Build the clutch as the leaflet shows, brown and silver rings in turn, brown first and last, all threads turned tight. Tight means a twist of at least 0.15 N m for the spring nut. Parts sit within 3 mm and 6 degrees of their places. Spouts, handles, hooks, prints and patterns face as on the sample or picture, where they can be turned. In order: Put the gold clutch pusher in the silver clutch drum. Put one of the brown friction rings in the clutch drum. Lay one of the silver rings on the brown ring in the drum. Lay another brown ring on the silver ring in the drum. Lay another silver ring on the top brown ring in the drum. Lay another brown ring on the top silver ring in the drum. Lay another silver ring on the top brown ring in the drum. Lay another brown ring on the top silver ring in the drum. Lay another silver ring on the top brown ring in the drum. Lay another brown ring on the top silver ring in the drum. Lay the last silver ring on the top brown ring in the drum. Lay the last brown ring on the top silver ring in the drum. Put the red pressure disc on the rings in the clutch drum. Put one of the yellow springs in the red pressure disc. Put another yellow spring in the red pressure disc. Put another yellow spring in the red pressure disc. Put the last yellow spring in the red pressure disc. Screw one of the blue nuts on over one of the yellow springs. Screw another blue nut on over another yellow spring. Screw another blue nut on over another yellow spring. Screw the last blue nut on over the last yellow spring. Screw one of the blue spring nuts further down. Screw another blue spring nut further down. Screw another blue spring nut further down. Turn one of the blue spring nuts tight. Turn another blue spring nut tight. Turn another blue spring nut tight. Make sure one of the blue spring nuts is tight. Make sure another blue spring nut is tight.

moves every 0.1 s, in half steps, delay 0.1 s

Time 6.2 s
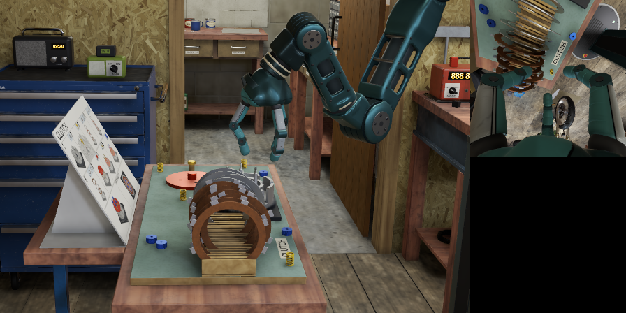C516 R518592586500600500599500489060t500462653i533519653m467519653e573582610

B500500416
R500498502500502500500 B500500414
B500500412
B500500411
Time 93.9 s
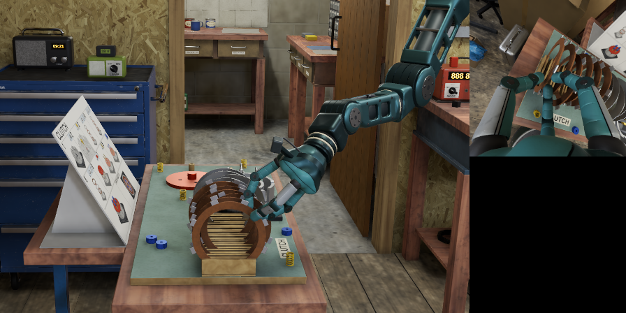C516 R514614554430571496495500600013t500485653i513508652m487508652e598565622

Rt500505500i496498500m504498500
Rt500501500m504497500
Ri501500500m505497499
Rm506497499
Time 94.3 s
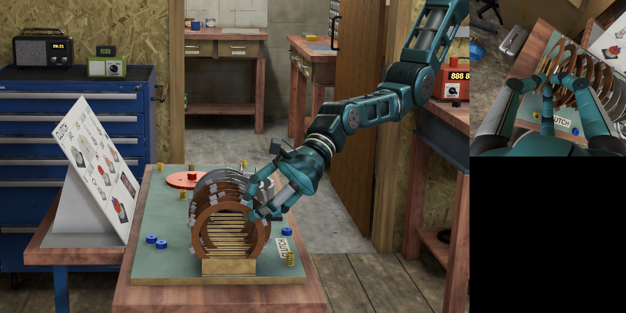C516 R514614554430571496495500600006t500489653i510506653m490506653e598564622

Rt500508496i492496496m508495495
Rt500521489i477487485m522487483
Rt500531480i466481471m533481469
R500498500t500533477i467481469m535480465
R500492500t500532477
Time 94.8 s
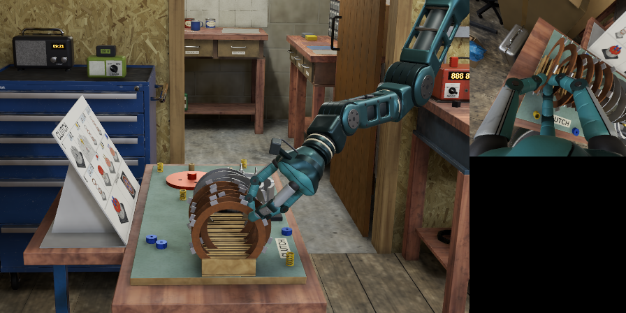C516 R514615554430571496495500600000t500490653i506503650m494503652e598564622

R500484500i469482470
R500470500
R500456500502500502500
R502438498502498502500i470483471m532482468
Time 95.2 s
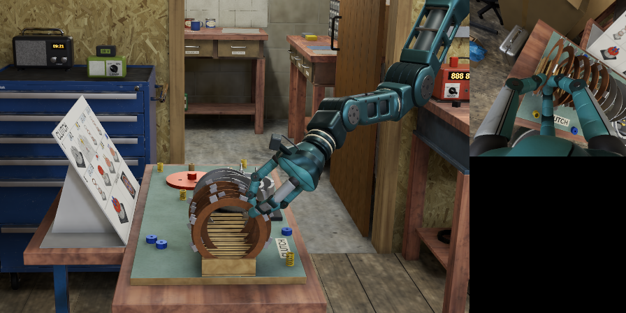C516 R514612554430571496495500600000t500490653i504502649m496502650e598565622

R505424495502498502500
R508408491501496504500
R512398490503492507500
R515394499508490510500
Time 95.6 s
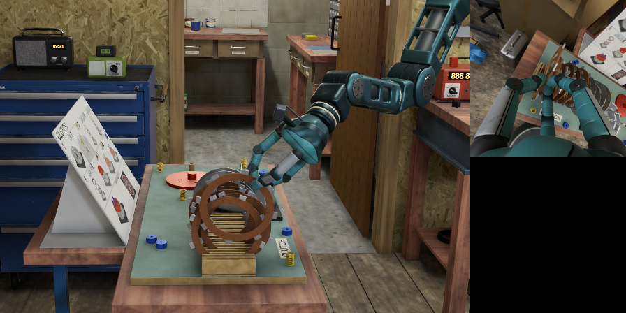C516 R515597553428570495493499600000t500490653i504502649m496502650e599565622

R518400512516488512500
R517420538528486512500
R515444564538484512500
R513480593547486512500m533481467
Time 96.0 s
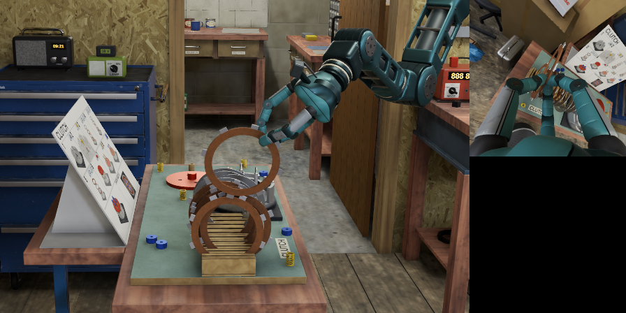C516 R518576555424564496484488598000t500490653i504502649m495503651e599564620

R510508606551486511500
R507532614553488509500
R507542614551488509500
R505550611550490506500
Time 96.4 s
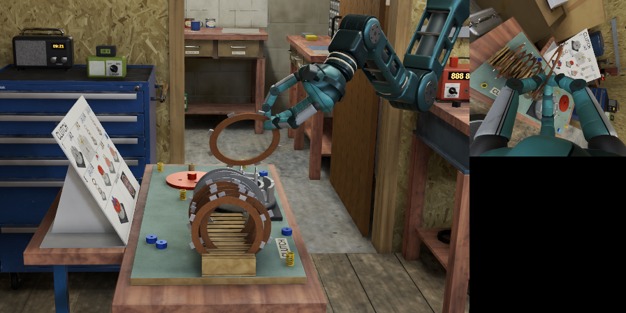C516 R520576576419557508477454586000t500490653i504503649m495503651e602569627

R506550609550490506500
R506552609548492504500
R506554608546492504500
R506554608544490503500
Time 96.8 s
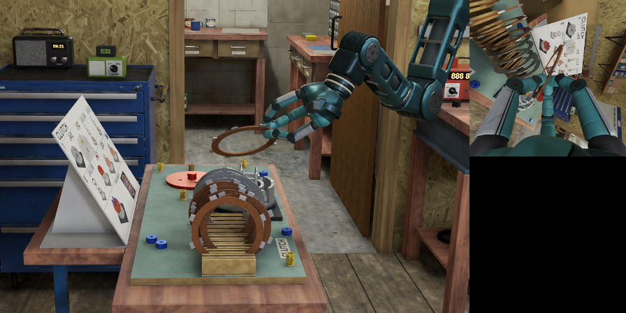C516 R521586599415549520473427563000t500490653i504503649m495503651e609576638

R506554606542490503500
R507556604543492501500
R506556599541492500500
R506556589536492502500
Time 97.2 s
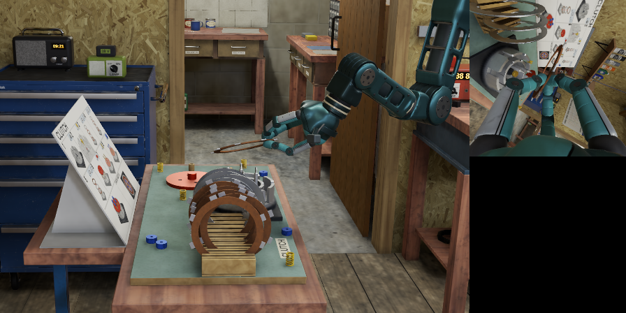C516 R522597621413540528471411536000t500490653i504503649m495503651e618581649

R505552575531492500500
R503540552520496500500
R503526533512498501500
R501514515
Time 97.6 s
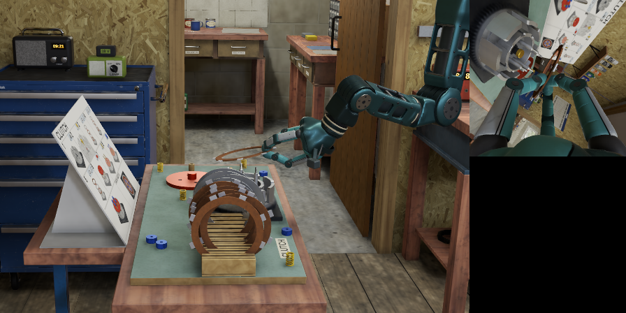C516 R523607637411533531470406514000t500490653i504503649m495503651e625582655

R501504504504500499500
hold
R500498498500500500500
R500500500
